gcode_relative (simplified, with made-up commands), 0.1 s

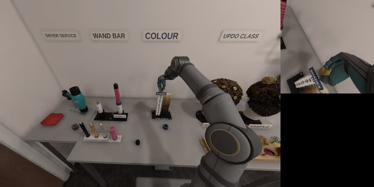R 545 44 255, -1 -1 -100, 95 32 -1, 20, tips 12 23 104, 18 54 105, 4 55 105. Base. Camera 28 161 576, 82 3 -58, 3 -100 0

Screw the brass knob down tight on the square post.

G91 G1 X0.0 Y0.3 Z-0.4 A0.1 B0.1 C-10.3 S4.8
